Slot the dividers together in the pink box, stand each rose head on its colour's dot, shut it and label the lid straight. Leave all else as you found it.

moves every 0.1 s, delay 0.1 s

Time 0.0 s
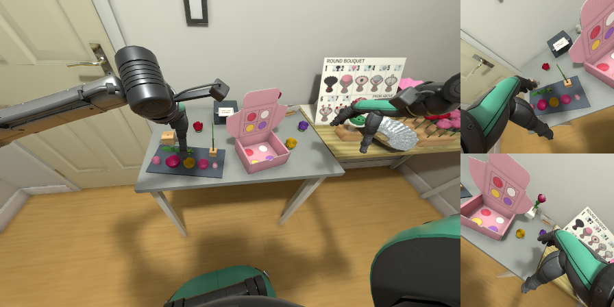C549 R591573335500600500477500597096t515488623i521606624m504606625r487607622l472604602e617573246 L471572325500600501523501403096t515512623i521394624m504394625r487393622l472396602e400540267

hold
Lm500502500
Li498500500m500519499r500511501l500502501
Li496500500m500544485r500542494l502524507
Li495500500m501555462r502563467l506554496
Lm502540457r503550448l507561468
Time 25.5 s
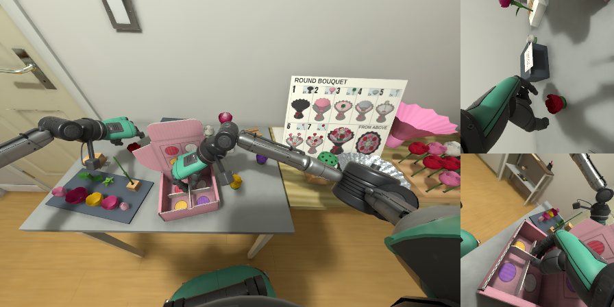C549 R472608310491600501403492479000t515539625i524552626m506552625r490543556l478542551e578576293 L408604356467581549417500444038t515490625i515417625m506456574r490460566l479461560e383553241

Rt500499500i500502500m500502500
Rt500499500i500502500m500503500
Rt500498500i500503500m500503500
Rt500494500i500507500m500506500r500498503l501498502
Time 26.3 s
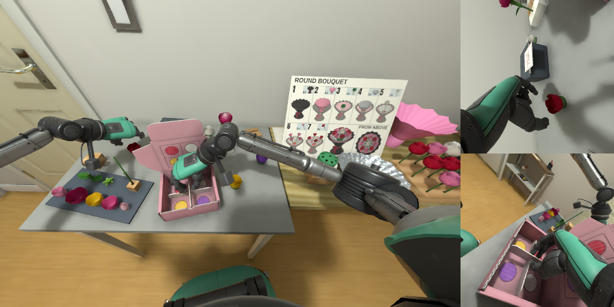C549 R472609310491600501402492479014t515531624i524560626m506560625r490541561l478540555e578576293 L408604356467581549417500444038t515490625i515417625m506456574r490460566l479461560e383552241

Rt500502501r500500502l501500502
R500497499501500499500t500504501r500500502
R499493499503500496500r500500502
R499489498506500494500r500500502l500500502
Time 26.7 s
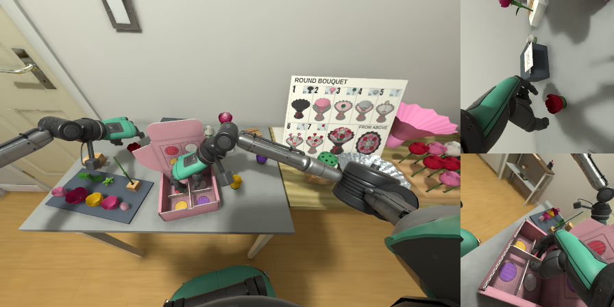C549 R472608309494600503402494479013t515533625i523561626m506560625r490541564l479540558e578575294 L408604356467581549417500444038t515490625i515417625m506456574r490460566l479461560e383552241

R499487498508500492500
R499488498507500493500r500499501
R499490499505500495500
R500494499503500497500
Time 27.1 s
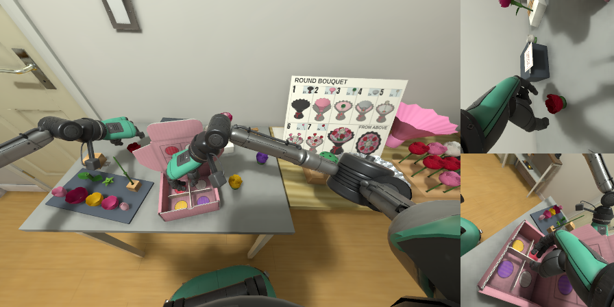C549 R472603309503599512402505480012t515533625i523561626m506560625r490540566l478540559e574572297 L408604356467581549417500444038t515490625i515417625m506456574r490460566l479461560e383552241

hold
R500499500
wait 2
Rt500506500i500494500m500495500
hold
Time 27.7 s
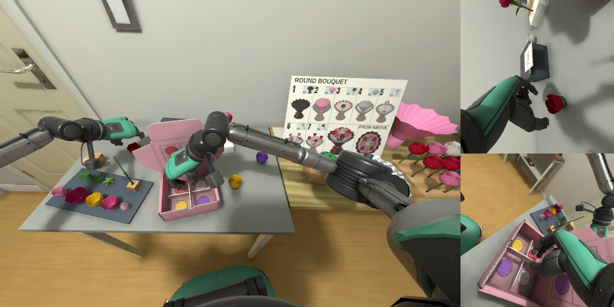C549 R472602309504599513402507480012t515533625i523561626m506560625r490540566l479540559e574572298 L408604356467581549417500444038t515490625i515417625m506456574r490460566l479461560e383552241

Rt500506500i500494500m500495500
Rt500506500i500494500m500495500
Rm500495500
Rt500505498i499496498m500498499
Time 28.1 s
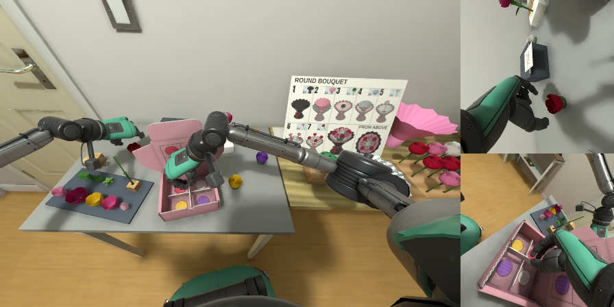C549 R472602309504599513402507480000t515540625i524554626m506554625r490540566l479540559e574572298 L408604356467581549417500444038t515490625i515417625m506456574r490460566l479461560e383552241

R500502500t500509497i499495498m500497498r500501498l500500498
R500506499t500506498m500498499r500500497
R500509499i500497499r500500497l501500497
R500510500r500500497
